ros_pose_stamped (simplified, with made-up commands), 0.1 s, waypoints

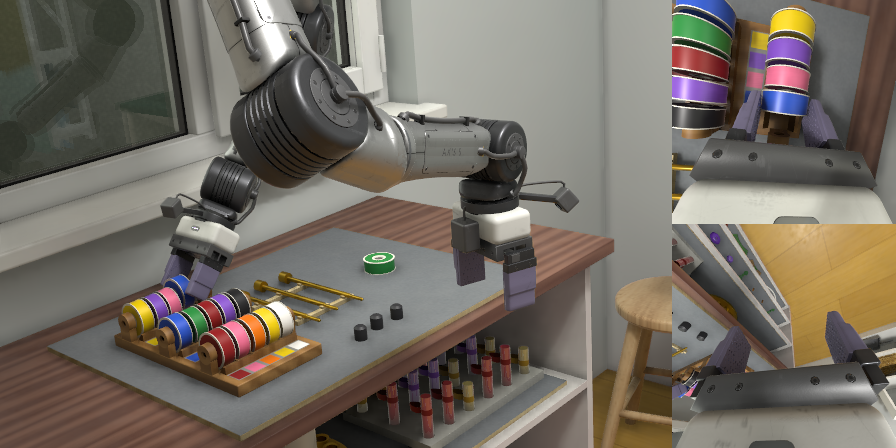R 329 -118 147, 0 0 -100, 64 -77 1, 94. L -163 61 72, -33 -55 -77, -86 52 0, 53. Camera 453 -1286 628, -25 92 -31, 97 23 -10
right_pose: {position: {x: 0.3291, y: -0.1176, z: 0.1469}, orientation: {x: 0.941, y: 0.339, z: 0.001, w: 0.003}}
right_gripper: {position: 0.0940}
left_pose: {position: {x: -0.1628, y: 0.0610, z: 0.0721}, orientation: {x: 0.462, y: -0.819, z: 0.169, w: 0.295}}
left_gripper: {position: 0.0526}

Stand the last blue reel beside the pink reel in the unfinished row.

right_pose: {position: {x: 0.3292, y: -0.1177, z: 0.1470}, orientation: {x: 0.942, y: 0.336, z: 0.001, w: 0.003}}
left_pose: {position: {x: -0.1623, y: 0.0608, z: 0.0620}, orientation: {x: 0.464, y: -0.819, z: 0.166, w: 0.294}}
left_gripper: {position: 0.0468}
